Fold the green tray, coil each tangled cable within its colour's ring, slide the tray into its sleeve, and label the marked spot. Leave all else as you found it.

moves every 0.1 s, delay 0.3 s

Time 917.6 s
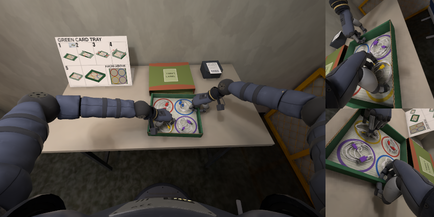C554 R551659359510599497404510525002t517534606i519557608m507545563r490543556l478542551e608572298 L504660336500600500407500462042t515494625i516419617m506456566r490458559l479459553e411579308 E500554

Lt500504500i500495503m500500503r500500502l500500502
L499500500t500511499i499485508m500500504r499500503l501501502
L498500499t500516498i500478507m500500504r500500505l501501503
L498500499t500513498i501486504m500500503r500501503
Li501492500r500500502l500500502
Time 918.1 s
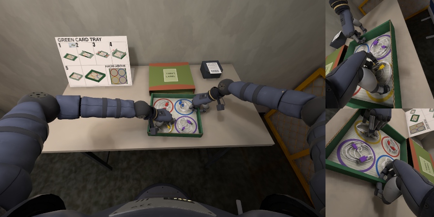C554 R551659359510599497404510525002t517534606i519557608m507545563r490543556l478542551e608572298 L504660336500600500407500462050t515499625i515411621m506456571r490459562l479461556e411579308 E500554

L499500500
L498500500
L498499500
L498492500
L498484501500501500500
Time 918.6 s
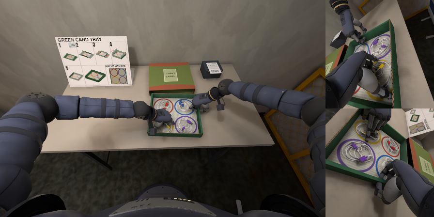C554 R551659359510599497404510525002t517534606i519557608m507545563r490543556l478542551e608572298 L503660336500600500407500462070t515512623i515396624m506456574r490460566l479461559e411578308 E500554

L499479501
L499480501500501500500
L499487500e498488503
Le500493502
hold
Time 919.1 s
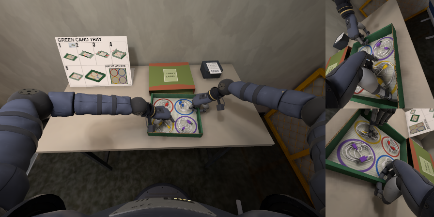C554 R551659359510599497404510525002t517534606i519557608m507545563r490543556l478542551e608572298 L502653336500600500407500463071t515512623i515396624m506456574r490460566l479461559e408575308 E500554

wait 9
L501500500500501500500
L501499500499508503500
L502498500499515505500
L503497501499522508500
L503496500498528511500
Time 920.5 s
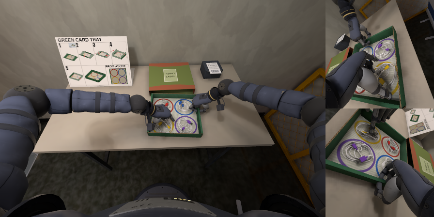C554 R551659359510599497404510525002t517534606i519557608m507545563r490543556l478542551e608573298 L502651336500600500406499465071t515512623i515396624m506456574r490460566l479461559e409571310 E500554

L504494500500536513500
L505493498501542515500
L505494497503542515500
L504494498505537512500
L502497500503522507500
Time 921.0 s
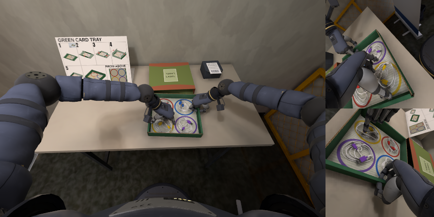C554 R551659359510599497404510525002t517534606i519557608m507545563r490543556l478542551e608572298 L502649336481598504403481515071t515512623i515396624m506456574r490460566l479461559e423565316 E500554

L501499501501508503500
L500500500
hold
hold
hold
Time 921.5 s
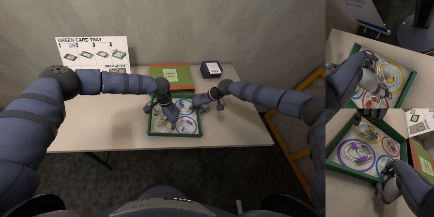C554 R551659359510599497404510525002t517534606i519556608m507545563r490543556l478542551e607572298 L503647336471594519422466553071t515512623i515396624m506456574r490460566l479461559e431564318 E500554

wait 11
L500509500e502502500
L501517501e504507499
L501520501e506510499
L500518501
L498512501
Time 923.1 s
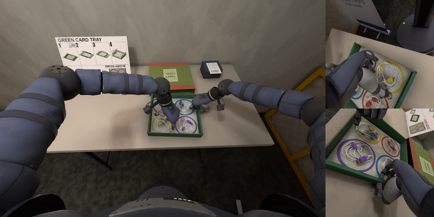C554 R551659359510599497404510525002t517534606i519556608m507545563r490543556l478542551e608572298 L503649336471594519422466552071t515512623i515396624m506456574r490460566l479461559e433565318 E500554

L497504501
L496500502
L496499502
L495500502
L496498502
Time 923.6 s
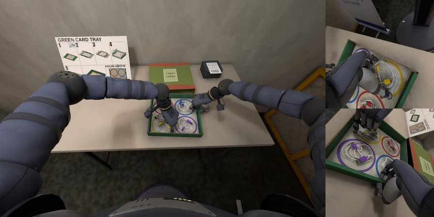C554 R551659359510599497404510525002t517534606i519556608m507545563r490543556l478542551e608572298 L502655337471594519422466552071t515512623i515396624m506456574r490460566l479461559e433568318 E500554

L498490501500499499500
L501481499499497498500
L499477499497492495500
L496479500496489494500
L496487502497492495500
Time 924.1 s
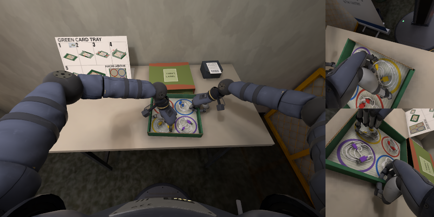C554 R551659359510599497404510525002t517534606i519556608m507545563r490543556l478542551e608572298 L501653337472594518421467552071t515512623i515396624m506456574r490460566l479461559e430566318 E500554

L499495501
L501500500500500500500
L501500500
hold
hold
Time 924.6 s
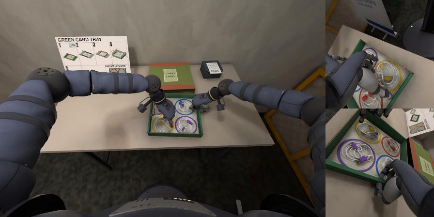C554 R552659359510599497404510525002t517534606i519556608m507545563r490543556l478542551e608572298 L500645337477597511414475543071t515512623i515396624m506456574r490460566l479461559e424564317 E500554

hold
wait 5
L503504491503492508500e512487505
L506507483506486515500
R501501499500500500500 L505510486505489512500
L502513495
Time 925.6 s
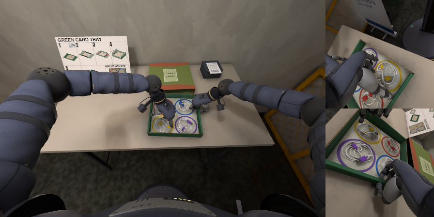C554 R551659359510599497404510525002t517534606i519556608m507545563r490543556l478542551e608572298 L500646337476596512413473542071t515512623i515396624m506456574r490460566l479461559e426562318 E500554

L499517499
L498518500
L497513502
L496505504
L495500505
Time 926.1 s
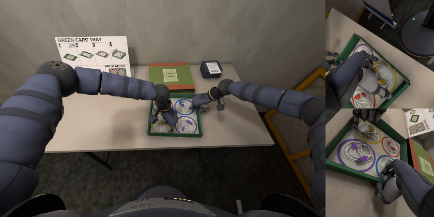C554 R551659359510599498404510525002t517534606i519556608m507545563r490543556l478542551e608572298 L501652332461591513414459529071t515512623i515396624m506456574r490460566l479461559e432563319 E500554

L494500505
L494500505
L495499504
L500494500
L504489497500500499500
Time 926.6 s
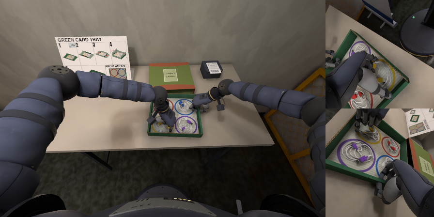C554 R551659359510599498404510525002t517534606i519556608m507545563r490543556l478542551e608572298 L499654334461591513414459529071t515512623i515396624m506456574r490460566l479461559e430564318 E500554

Rt500505497i501493496 L503486497499499498500
L499485499499498496500
L497483501498498494500e485491498
L496483502498498493500
L497489502498498495500
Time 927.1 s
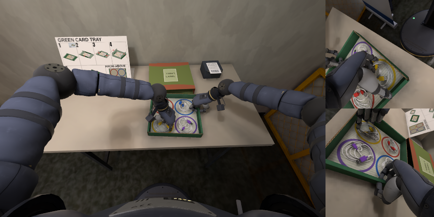C554 R551659359510600498404510525002t517534606i519556608m507545563r490543556l478542551e607572298 L499650334463592512412461529071t515512623i515396624m506456574r490460566l479461559e427561318 E500554

L499496500499499498500
hold
L500500500
hold
hold
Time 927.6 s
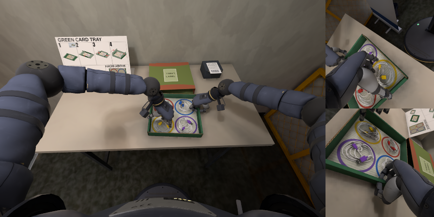C554 R551659359510599498404510525002t517534606i519556608m507545563r490543556l478542551e608572298 L498644334471595509409469527071t515512623i515396624m506456574r490460566l479461559e422559317 E500554

L499501500
hold
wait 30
L495498508499497498500t500496501i500502500
L490496516499493495500t500485501i500510501
L487495520499491494500t500484499i500512501
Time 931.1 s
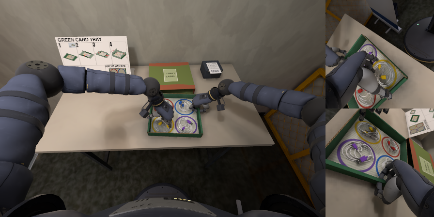C554 R551659359510599498404510525002t517534606i519556608m507545563r490543556l478542551e608572298 L498644334471595509409469527071t515512623i515396624m506456574r490460566l479461559e422559317 E500554

L487497520499491494500t500486495i500510499
L489498520499491495500t500488488i500509491
L490499519499492495500t501489485i500511484
L490499519499492495500t501489488i501510484
L490501520500491496500t501488493i501510490e494503497
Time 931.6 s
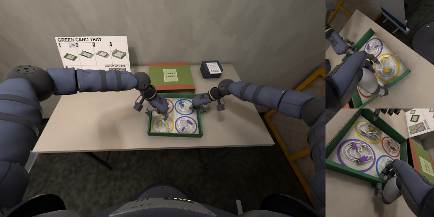C554 R551659359510599498404510525002t517534606i519556608m507545563r490543556l478542551e608572298 L493643343478597504404478515045t515493621i516410625m506456574r490460566l479461559e416561315 E500554

L491503519500491496500t500492498i501510497e495502497
L491504518500491496500i500505499
L491506518500491497500t500499500i500505500
L492508519501491497500t500501500i500504500
L493509519501491497500t500500499
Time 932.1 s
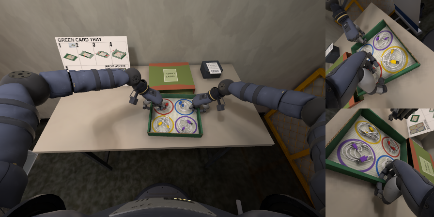C554 R551659359510599498404510525002t517534606i519556608m507545563r490543556l478542551e608573298 L488644353486599500401486500019t517477607i517429608m506456574r490460566l479461559e411564313 E500554

L493509517501492497500t500497500i500502500
L496506510500495498500t500499499i500502499
Lt501498500i500501500
Li500502500
Lt501497499i501504499m500500498r500500498l500499499
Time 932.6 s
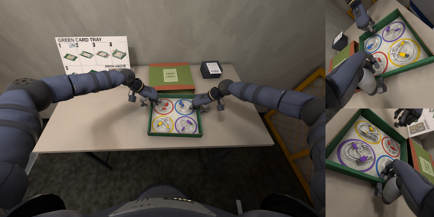C554 R551659359510599498404510525002t517534606i519556608m507545563r490543556l478542551e608573298 L484648362492600498402492484015t517475606i517433608m506456574r490460566l479461559e411569311 E500554

Lt500499500i500499500m500500501r500501500l500500501
Lm500500501r500500501l500500501
L500500501501496501500
L501500502503489502500
L502500502504484502500
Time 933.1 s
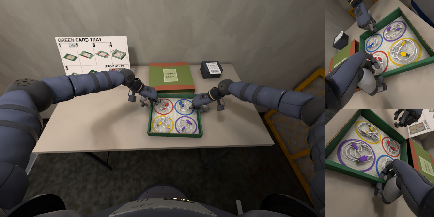C554 R551659359510599498404510525002t517534606i519556608m507545563r490543556l478542551e608573298 L484648362492600498402492484012t517472606i518434607m506456574r490460565l479461559e411569311 E500554

L503500502504482501500e500481504
L502501502504482502500
L502501502503482503500
L503501502503481503500
L503501502503480503500
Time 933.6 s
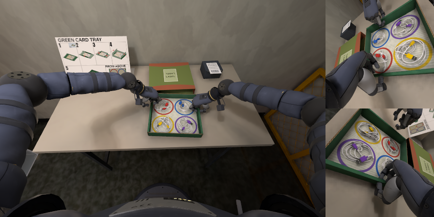C554 R551659359510599498404510525002t517534606i519556608m507545563r490543556l478542551e608573298 L485648363488599502410490458013t517473606i517433608m506456574r490460566l478461560e411561313 E500554

L503500503504477504500
L503501503504472505500
L505501505505465507500
L506501506504457510500e539511511
L507501507503454512500e550511511
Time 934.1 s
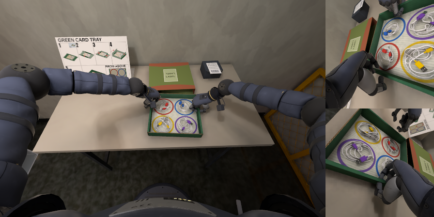C554 R551659359510599498404510525002t517534606i519556608m507545563r490543556l478542551e608573298 L486648364481598502430488429013t517473606i517433608m506456574r490460566l478461560e414559314 E500554

L506501506502457512500e552511508
L504506503500468508500e542511504
L500515501500484504500
L497522500
L497524500
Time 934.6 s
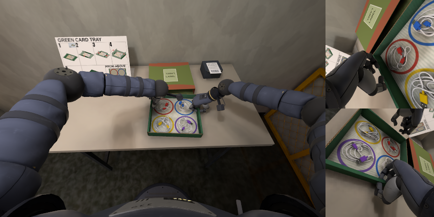C554 R551659359510600498404510525002t517534606i519556608m507545563r490543556l478542551e607572298 L488649367467594488499487401013t517473606i517433608m506456574r490460566l478461560e433565318 E500554

L498523500
L500523500
L501523498
L499518498
L501512498
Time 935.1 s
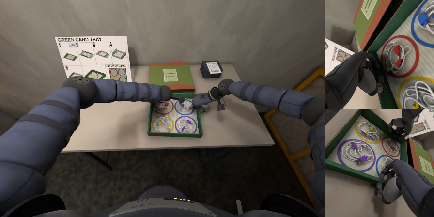C554 R551659359510599498404510525002t517534606i518557608m507545563r490543556l478542551e608572298 L488658368467593487507488401013t517473606i517433608m506457573r490460566l478461560e440572318 E500554

L503511498m500499501
L505511497
L507511497r499500501
L507504497e503498500
L504491496e497489503
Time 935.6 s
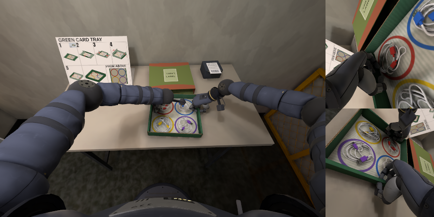C554 R552659359510599498404510525002t517534606i518557608m507545563r490543556l478542551e608573299 L489661368465593488508490401013t517473606i517433608m506456574r491460566l479461560e443575318 E500554

L500477497r499500500
L495465498
L492468495499509498500r500500499
L489479493499523494500
L488490494499536491500e446481494
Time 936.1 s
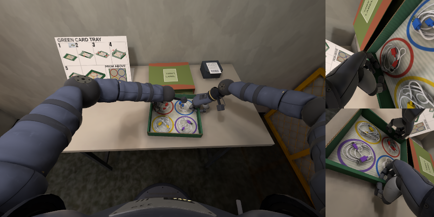C554 R551659359510599497404510525002t517534606i519556608m507545563r490543556l478542551e607572297 L490655366466593486507488401013t517473606i517432608m506456575r490460567l478461560e442571317 E500554

L491497495497545489500e448485490
L494500496496545489500e457487489
L496501497496539491500
L497501498495532493500
L498500500495527494500
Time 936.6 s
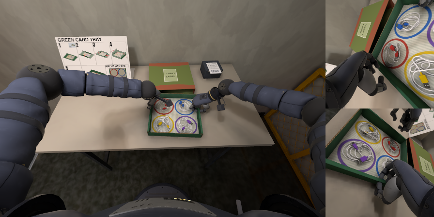C554 R552659359510599497404510525002t517534606i519556608m507545563r490543556l478542551e608572298 L486647363477597501445488417013t517473606i517432608m506456575r490460566l478461560e417560315 E500554

Rt500504499 L498500500496522495500
L498500500497519496500
L498501500497518497500
L498501500496518497500
L498501499496519498500
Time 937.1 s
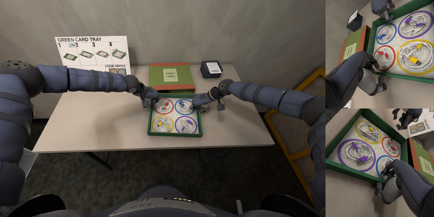C554 R551659359510599497404510525002t517534606i519556608m507545563r490543556l478542551e608572298 L485647363487599502413490453013t517473606i517432608m506456575r490460566l478461560e411557313 E500554

L498501499496518498500
L499501499497514499500
L500500499
L501500499500502500500
L500500500
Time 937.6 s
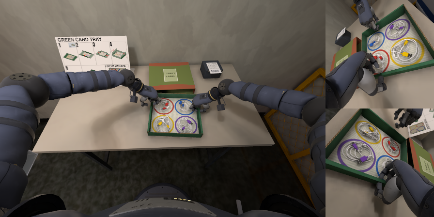C554 R552659359510599497404510525002t517534606i519556608m507545563r490543556l478542551e608572298 L484647362491600499402491480013t517473606i517432608m506456575r490460566l478461560e411565312 E500554

hold
hold
L503500501501492499500t500496500i500505500e499492501
L505500502502483499500
L506500502503479499500t500499500i500501500
L507500502503478499500t500498499i500502499m500501498r500500499l500500499
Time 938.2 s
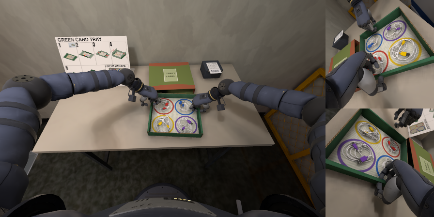C554 R552659359510599497404510525002t517534606i519556608m507545563r490543556l478542551e608572298 L484648362492600499402492480012t517472606i517433608m506456575r490460566l478461560e411565312 E500554

L507500502503480499500t500502500i500501500m500501500r500500501
L506500501503482500500t500500499i500504499m500500499r500500499e508487505
L505500501502482500500t500499501i500501501m500500501r500500501l501500500e502501501
L506500501503479500500t500498500i500501499m500499500r500500499e500512499
L507501502504474501500i500499500m500500501r500500501e500521497
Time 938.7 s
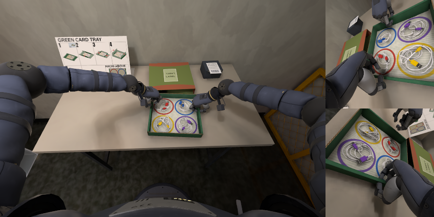C554 R551659359510599497404510525002t517534606i519556608m507545563r490543556l478542551e608572298 L487648363493600501415495448008t517470606i518437608m506457574r490460566l478461559e412557314 E500554

L509501505505468502500e510525500
L511504506505458504500e525526504
L512508506505452506500t500500501e542526508
L509519505504458507500e548527506
L505529503502469507500e546527502
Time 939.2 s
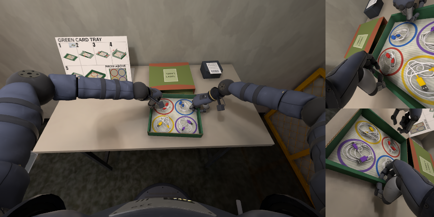C554 R552659359510599497404510525002t517534606i519556608m507545563r490543556l478542551e608572298 L492649365488599503456498410006t517468606i518437607m506457574r490460566l479461559e418567314 E500554

L502527501501483505500
L500519500501494502500
L499513500
L500512500
L500513500
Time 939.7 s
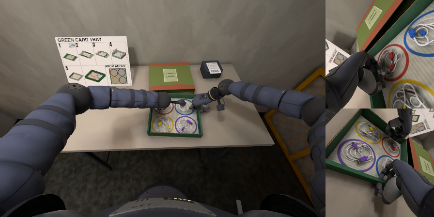C554 R551659359510599497404510525002t517534606i519556608m507545563r490543556l478542551e607572298 L494659366479598499502500400006t517468607i518437607m506457574r490460566l479461559e434577315 E500554

L500512500
Rt500505497 L500507500
Ll500500501
hold
hold
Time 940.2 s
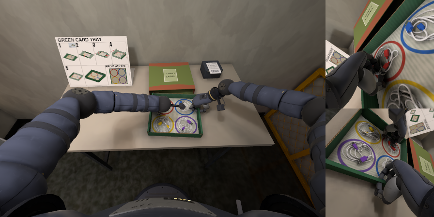C554 R551659359510599497404510525002t517534606i519556608m507545563r490543556l478542551e608572298 L494664367479598500502501400006t517468607i518437607m506457574r490460566l479461559e437581314 E500554

Lt500495500i500505501
hold
Li500505500
Li501506500
hold
Lt500499500i501505500
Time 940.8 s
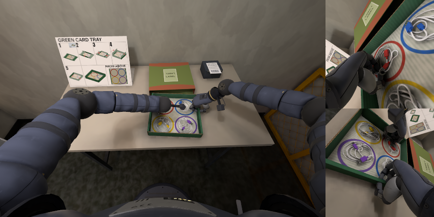C554 R551659359510599497404510525002t517534606i519556608m507545563r490543556l478542551e608572298 L494664367478598501502501400000t517464607i518441608m506457574r490460567l478461560e437581314 E500554

Lt500498499i500505499
Lt500497500i500505499
Lt500496500
Lt501495499i501505498
Lt501497498i501503498r500500499l501500500
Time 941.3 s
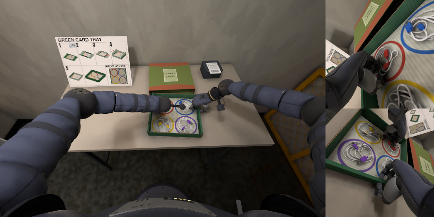C554 R551659359510599497404510525002t517534606i519556608m507545563r490543556l478542551e608572298 L494664367479598501502501400000t517463607i519447608m506457574r490460567l478461560e437581314 E500554

Lt501495497i501505497m500500497r500500497l501499498
Ll501500497
Lm500500497r500500497l501500497
Lm500500497r500500497l501500497
Lm500500497r500500497
Lm500500497r500500497l501500498
Lm500500497r500500497l500500498
L499502499m500500497r500499498l500500498
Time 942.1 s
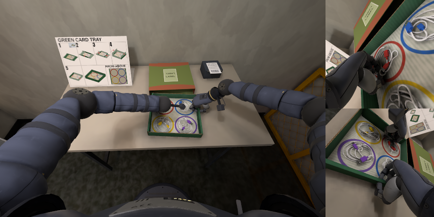C554 R551659359510599497404510525002t517534606i519556608m507545563r490543556l478542551e608572298 L494664367479598501502501400000t517462607i519447608m506457571r490460563l479461557e437581314 E500554

L500501498m500500497r500499498l500499498
L501501499m500499498
L504501499r500499499
L506501498l500499499
L506501498r500499499
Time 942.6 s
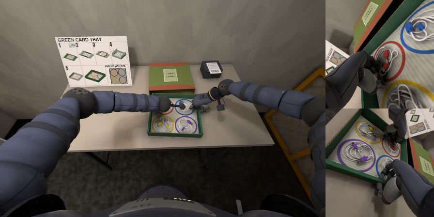C554 R551659359510599497404510525002t517534606i519556608m507545563r490543556l478542551e608572298 L494664366479598500502501400000t517462607i519447608m506456565r490459558l478460554e437581314 E500554

hold
hold
hold
Lt501496498i501504498r500500501
Lt501500499i500498499m500500502r500501502l501500502
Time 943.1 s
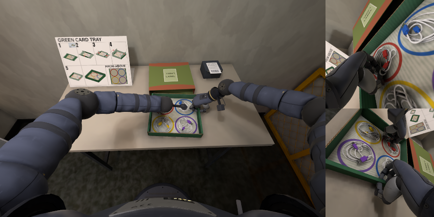C554 R551659359510599497404510525002t517534606i519556608m507545563r490543556l478542551e608572298 L496664366479598500502500400000t517462607i519447608m506456565r490458557l478459552e438581314 E500554

Lt500504499i499492499m500501507r500501506l501502505
Lt500506500i499491500m500501505r500501505l500501503
L500500500t500506500i499491500
Lt500503500m500500502r500500502l500500502
Lm500500504r500500502
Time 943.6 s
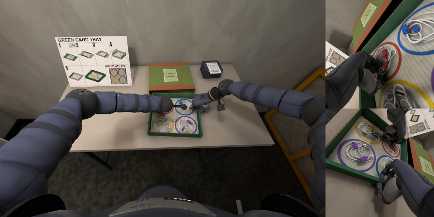C554 R551659359510599497404510525002t517534606i519556608m507545563r490543556l478542551e608572298 L496665366479598500502500400001t517466606i518441607m506457570r490459562l479460556e438581314 E500554

Li500500501
Li500501500r500500502l500500502
hold
Li500501500
hold
hold
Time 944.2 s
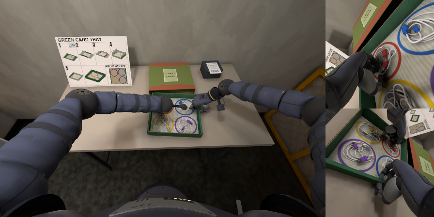C554 R551659359510599497404510525002t517534606i519556608m507545563r490543556l478542551e608572298 L496664366479598500502500400007t517469606i518437608m506457574r490460566l478460560e438581314 E500554

L499492500t500505500i499495500
L498484500e494488504
L498480500e493485505
L496480500499502500500i500499500
L493475499499510497500
L489471498499522494500i500501500
L485479497497536492500e446475493
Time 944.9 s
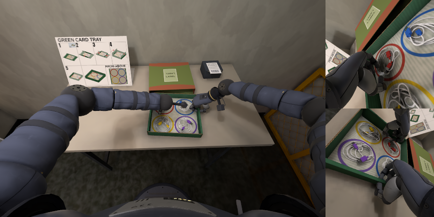C554 R551659359510599497404510525002t517534606i519556608m507545563r490543556l478542551e608572298 L495659366479598500502500400013t517473606i517432608m506457574r490459566l478460560e437578315 E500554

L484492495495545493500e450475490
L487499495495544495500e467476493
L491501497495538496500e484475498
L494501499496530498500e498475503
L495500500497523499500e505481505
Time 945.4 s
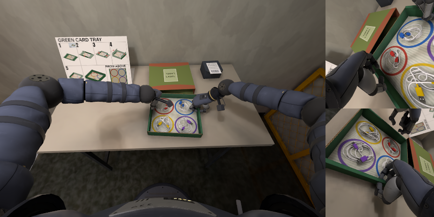C554 R552659359510599497404510525002t517534606i519556608m507545563r490543556l478542551e608572298 L489649364490599503448497415013t517473606i517433608m506457574r490459566l478460560e413564313 E500554

L496500500497519500500
L496501500497518500500
L496502499497520500500
L496501498497521500500
L496501498497522500500
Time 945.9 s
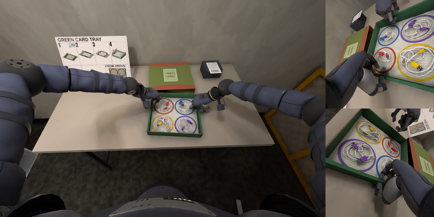C554 R551659359510599497404510525002t517534606i519556608m507545563r490543556l478542551e608572298 L486649363493600500415494448013t517473606i517433608m506457574r490459566l478460560e413557314 E500554

L496501498498521501500
L498501499499513501500
hold
hold
L500500500500500500500
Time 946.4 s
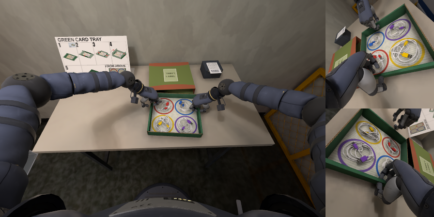C554 R552659359510599497404510525002t517534606i519556608m507545563r490543556l478542551e608572298 L484649362492600498402492482013t517473606i517433608m506457574r490459566l478460560e412566312 E500554

hold
L500501500
L500507500
L500513501
L500516501e506507500
L500515501
L500515501
